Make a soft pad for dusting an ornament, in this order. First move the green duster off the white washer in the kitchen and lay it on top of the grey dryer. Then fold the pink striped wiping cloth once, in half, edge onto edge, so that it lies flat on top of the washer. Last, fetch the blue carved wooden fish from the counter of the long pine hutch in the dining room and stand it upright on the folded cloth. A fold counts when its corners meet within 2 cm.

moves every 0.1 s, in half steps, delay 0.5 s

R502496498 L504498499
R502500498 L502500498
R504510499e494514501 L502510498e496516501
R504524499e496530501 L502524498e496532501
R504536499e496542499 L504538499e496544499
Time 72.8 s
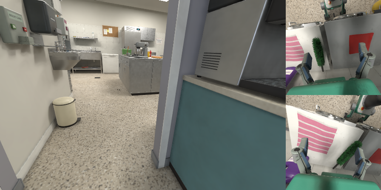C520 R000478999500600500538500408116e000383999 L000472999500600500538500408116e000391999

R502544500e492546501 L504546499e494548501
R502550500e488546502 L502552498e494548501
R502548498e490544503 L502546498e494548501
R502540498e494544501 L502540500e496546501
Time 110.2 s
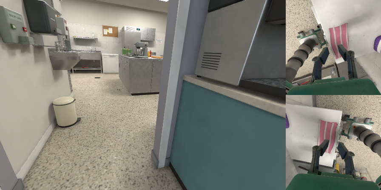C520 R000482999487599497597513522028e000379999 L000482999487599497403486478028e000388999

B435500498
B439500498
B445500499
B455500500
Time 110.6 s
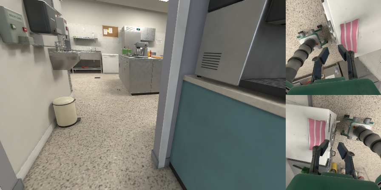C520 R000481999487599497597514522028e000379999 L000481999486599497404486478028e000388999

B466500500
B478500499
hold
B499500502
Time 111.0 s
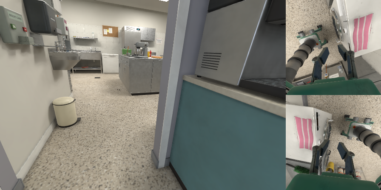C520 R000481999487599497597514521028e000379999 L000481999486599497403486478028e000388999

R497498501 B501500506
B500500510
B500500514
B500500518
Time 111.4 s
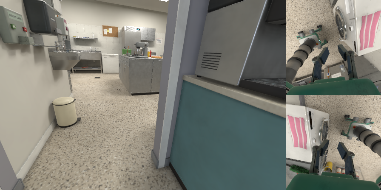C520 R000481999487599497597514521028e000379999 L000481999486599497403485479028e000388999

B500500522
B500500526
B500500531
B500500535
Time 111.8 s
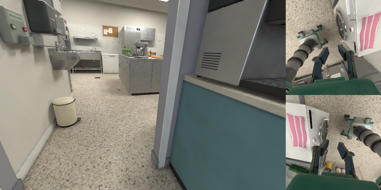C520 R000481999487599496596513523028e000379999 L000481999486599497404486477028e000388999

B500500538
B500500541
B500500546
B500500550
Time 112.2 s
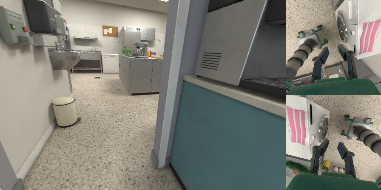C520 R000481999487599495595514529028e000379999 L000481999486599496406486470028e000388999

B500500553
B500500556
B500500559
B500500562
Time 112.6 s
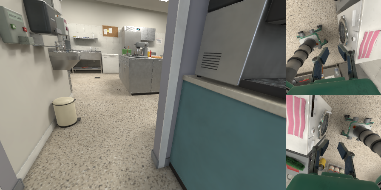C520 R000481999488599494590514542028e000379999 L000481999487599494410486458028e000388999

B500500565
B500500569
B500500572
B500500573
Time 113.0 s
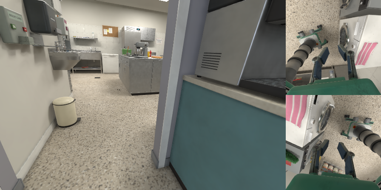C520 R000481999489599492582514556028e000379999 L000481999488599492419486444028e000388999

B500500576
B500500578
B500500580
B500500582
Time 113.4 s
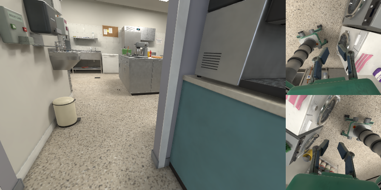C520 R000481999491599490571513569028e000379999 L000481999490599490429486431028e000388999

B500500584
B500500585
B500500587
B500500588
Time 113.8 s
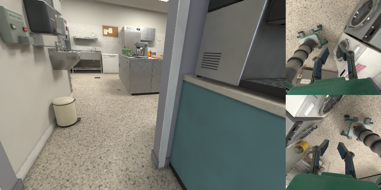C520 R000481999493599488554513583028e000379999 L000481999492599488447486417028e000388999

B500500589
B500500590
B500500590
B500500590
